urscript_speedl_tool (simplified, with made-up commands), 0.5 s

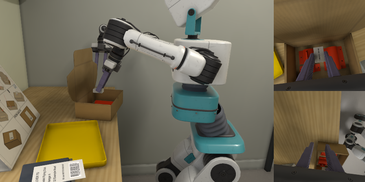R -222 233 1288, -5 93 -37, 99 -1 -14, 38. L -181 283 1040, -43 90 6, 15 0 99, 32. Base. Camera 1201, 1 27 96, 100 -3 0

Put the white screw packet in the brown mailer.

right: speedl(in_tool([0.000, 0.000, 0.000, 0.00, 0.00, 0.00]), a=5)
right: rq_move(180)
left: speedl(in_tool([-0.066, -0.001, 0.139, 0.00, 0.00, 0.00]), a=5)
left: rq_move(196)
set_base([0.000, 0.000, 0.000])
